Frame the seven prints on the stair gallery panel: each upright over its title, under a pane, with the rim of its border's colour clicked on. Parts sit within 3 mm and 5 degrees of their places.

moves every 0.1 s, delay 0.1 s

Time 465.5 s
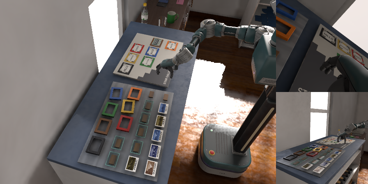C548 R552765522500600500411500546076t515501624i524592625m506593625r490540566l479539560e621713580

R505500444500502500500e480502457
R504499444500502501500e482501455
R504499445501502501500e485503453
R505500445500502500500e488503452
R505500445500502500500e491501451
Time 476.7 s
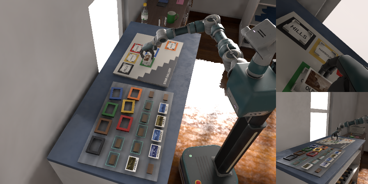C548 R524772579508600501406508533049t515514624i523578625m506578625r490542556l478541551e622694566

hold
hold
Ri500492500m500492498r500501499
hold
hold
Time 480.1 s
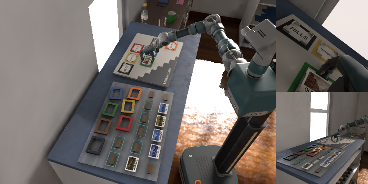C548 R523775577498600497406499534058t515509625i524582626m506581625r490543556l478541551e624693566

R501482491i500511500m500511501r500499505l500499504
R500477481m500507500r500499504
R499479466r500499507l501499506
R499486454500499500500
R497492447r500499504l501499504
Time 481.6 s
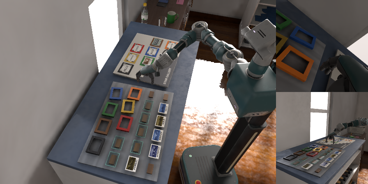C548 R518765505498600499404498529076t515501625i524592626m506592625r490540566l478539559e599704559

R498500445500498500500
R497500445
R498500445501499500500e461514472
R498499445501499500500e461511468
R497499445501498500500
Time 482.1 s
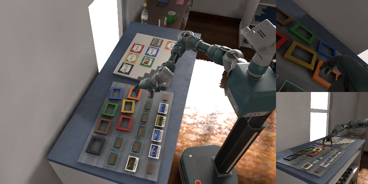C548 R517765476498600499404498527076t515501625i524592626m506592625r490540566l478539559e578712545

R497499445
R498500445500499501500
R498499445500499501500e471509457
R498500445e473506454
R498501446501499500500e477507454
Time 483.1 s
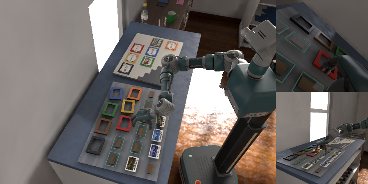C548 R513770427498600501403498523076t515501625i524592626m506592625r490540566l478539559e554722503

R501506499
hold
hold
hold
R500504500t500504500i499496500m500495500
R500508500
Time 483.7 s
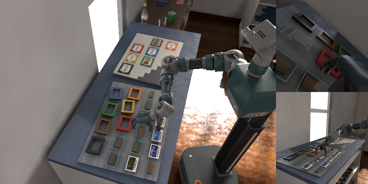C548 R513772427497600500403497523074t515502625i524591626m506591625r490540566l478539559e554723503

R500510500t500504500m500495500
R501510499t500504500i500497500m500495500
R501508499t500504500i500496500m500495500
R501505499m500495500
Rt500504500i500496500m500495500
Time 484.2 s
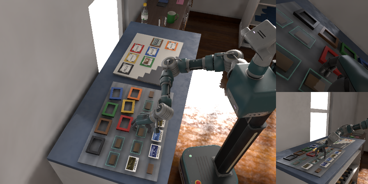C548 R513777427497600501403497523061t515508625i523585626m506583625r490540566l478539559e555725502

Ri500496500m500495500
Rt500504500i500496500m500495500
Rt500504500i500496500m500495500
Rt500499500i500495500m501500500
Ri500495500m500501500
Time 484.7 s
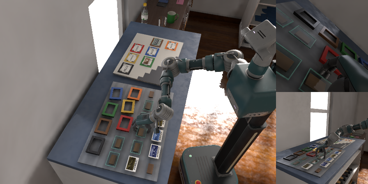C548 R513777427497600500403497523052t515511625i523579626m506578626r490540566l478539559e555725502

Ri500495500
Rt500501500i500499500m500499500
Rt500508499i500498499m500496499r500500499
Rt501514499i500496499m500494499r500500497l501500497
Rt501516499i500493499m500493499
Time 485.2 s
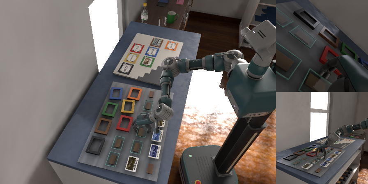C548 R513777427497600500403497523050t515512624i524577625m506577625r490541565l479539559e555725502

Rt501514499m500493498r500500497
Rt501515498i499491499m500491498r500500497l501500498
Rl501500498
Rr500500497l500500498
Rl500500498
Rm499493498r500501497l500500498
hold
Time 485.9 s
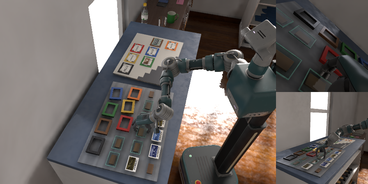C548 R513777427497600500403497523049t515512624i524576625m507576625r490540559l479539553e555725502

R501495499r499501498l500501498
R502489501
R502481507
R502475516r500501499l500501499
R503477531e505485530
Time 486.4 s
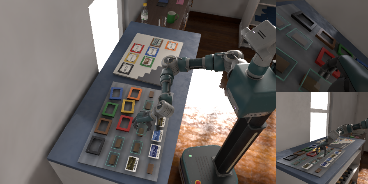C548 R513770430497600500403497523049t515512624i524576625m506576625r490541557l478541551e555722506

R504484544500501499500e511485541
R504490552e518489546
R505495553501501499500e523491547
R505499553501501499500e527492546
R505500553e530490544
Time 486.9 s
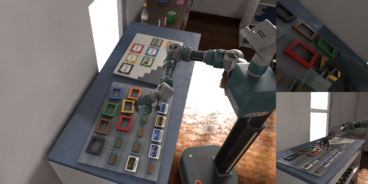C548 R515765457499600501403498525049t515512624i524576625m506576625r490542556l478541551e566716530

R505500554501501499500
R504499554
R504499553500501499500
R505499553500501499500
R505499554501501499500
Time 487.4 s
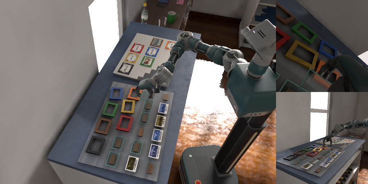C548 R517765487500600501404500527049t515512624i524576625m506576625r490542556l478541551e585710551

R505499554501501499500
R504499554500501499500
R504500553500501499500
R505500553500502499500
R505499553
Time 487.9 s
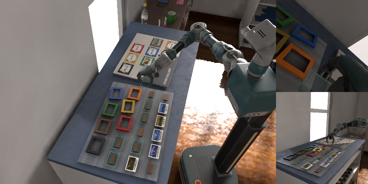C548 R520765517503600502404502529049t515512624i524576625m506576625r490542556l478541551e605702562

R505498554501501500500
R505499554501501499500
R505499554
R504499554500501500500
R505499553500501500500
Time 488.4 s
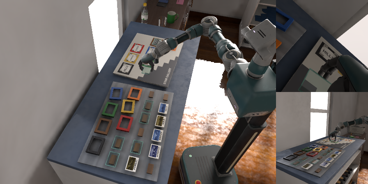C548 R522765547504600502405503530049t515512624i524576625m506576625r490542556l478541551e620695565

R505500553501501499500
R504501552501501499500
R504505549
R504511540500501500500
R504516529
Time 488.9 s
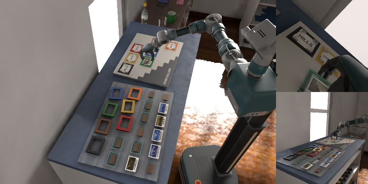C548 R524768574505600503405504532049t515512624i524576625m506576625r490542556l478541551e624692566

R502516514501501500500
R501511504
R501505498
R502501498
hold
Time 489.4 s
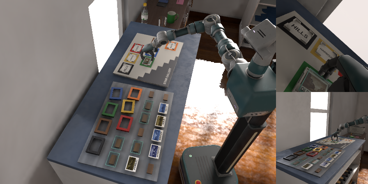C548 R524773578505600503405504532049t515512624i524576625m506576625r490542556l478541551e622693566

hold
R501499499500500497500
R500499498500500494500
R500499497499500494500
R500498497499500495500
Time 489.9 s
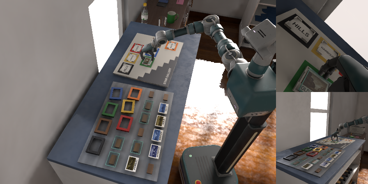C548 R524773577512599503406510532049t515512624i524576625m506576625r490542556l478541551e620695565

hold
hold
hold
R501498499503500499500
R501498499505500498500
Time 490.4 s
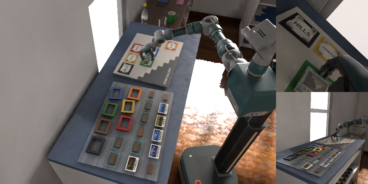C548 R524773577515599504406513533049t515512624i524576625m506576625r490542556l478541551e619695565

R501501499504500499500
R501504499
R501505499
R501503499
R501501498
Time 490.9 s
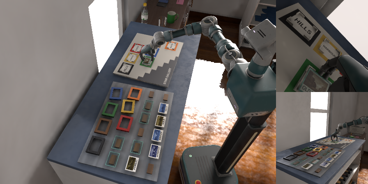C548 R524774577516598507406513533049t515512624i524576625m506576625r490542556l478541551e618696565

R500500497499500500500
R500501497498500501500
R500501499497500501500t500516498m501493499r500501499l500501500
R500501500497500501500
R500501500498500502500
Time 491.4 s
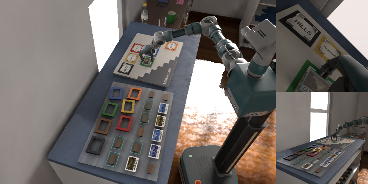C548 R523775577515599503406513533049t514512624i523576625m507576625r490543556l478542551e618696565

R501501500500500503500
R502501499501500504500
R502501499501500503500
hold
hold
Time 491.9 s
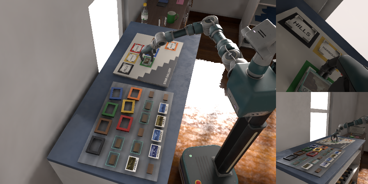C548 R523775577509599504406508533049t514512624i524575625m507576625r490543556l478542551e619695565

Rt501512499i499494499m500495499
R501499499t500504500i500498500m500498500
R501500499t500499500i500501500m500501500
Rt500499500i500502500m500501500
Rt500499500i500503500m500502500
R501499499t500499500i500504500m500503500
Rt500495500i500509500m500507500r500499501l500499501
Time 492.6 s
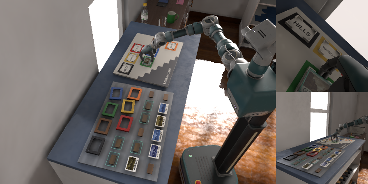C548 R523775577509599504406508533053t514509624i524576625m507578626r490543556l478542551e619695565

Rt501491500i500517500m500512500r500499502l500500503
Ri500519500m499512500r500498506l500499504
Rt501497500i500516499r500499504l501498506
Rt501501500m499502500
Ri500503499r500498503l500500502
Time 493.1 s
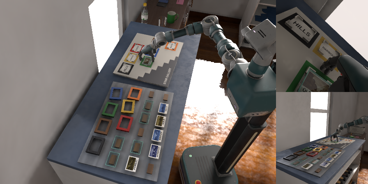C548 R523775577510599504406508533079t515501624i524598625m506591626r490541561l478540556e619695565

Rt500501500i500495501r500498503l500500502
Ri500493501r500499503
Ri500493501m500501500
Ri500495500m500501499r500501501
Ri500496500r500501501l501499501
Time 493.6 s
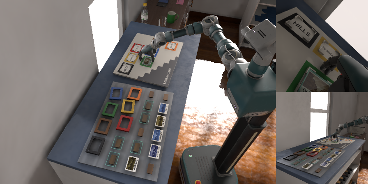C548 R523775577509599504406508533075t515502624i524593625m506592625r490540565l478540559e619695565

R501500499500500501500i500496500r500501501
R500501500499500504500r500500501
R499501502497500508500r500500501
R499500502497500508500
R499499501i500501500
R499499499
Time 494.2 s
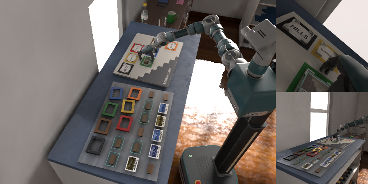C548 R522776578500600500405500533074t515502624i524589625m506592625r490540566l479539560e621694566

R498499499i500502500
hold
hold
hold
R502499498t500502500
R503498498
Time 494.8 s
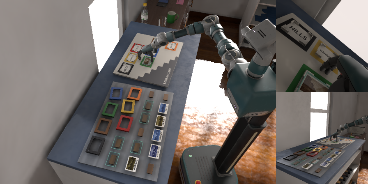C548 R521776578500600500405500533075t515501624i524591625m506592625r490540566l479539560e621694566

R503495498
R503491498
R502488498
R502488498
R505491497
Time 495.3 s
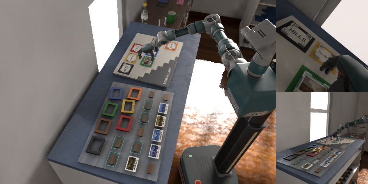C548 R522772578500600501405500533074t515503624i524591625m506592625r490540566l479539560e623693566

R508494496
hold
R503499498
hold
hold
R501494499t500499500i500501500
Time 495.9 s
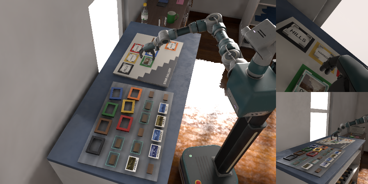C548 R524770577500600500405500533074t515503624i524591625m506592625r490540566l479539560e625691566

R502489496
R502487485
R503488472500499501500
R504491459
R505495449500499500500
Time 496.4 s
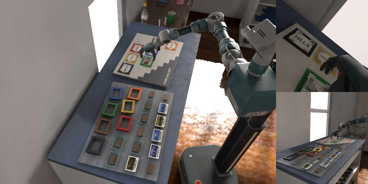C548 R525765567499600501405499532075t515502624i524592625m506592625r490540566l479539560e627689566

R505499445
R504500444500499500500
R504500443500499500500
R505500443
R505500444500499499500
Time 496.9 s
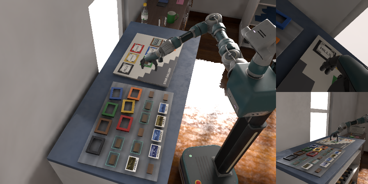C548 R527765537499600501405499530075t515502624i524592625m506592625r490540566l479539560e622693566

R505500444
R505499443500498500500
R505500443
R505500444e466519489
R505500444500499500500
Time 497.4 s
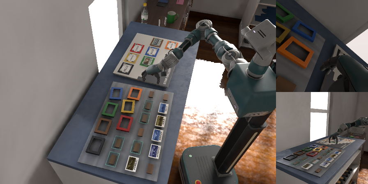C548 R529765507499600501404499529075t515502624i524592625m506592625r490540566l479539560e606703562

R505499443
R505500443500499499500
R505500444
R505499444500498500500e459520468
R506499443e459518463
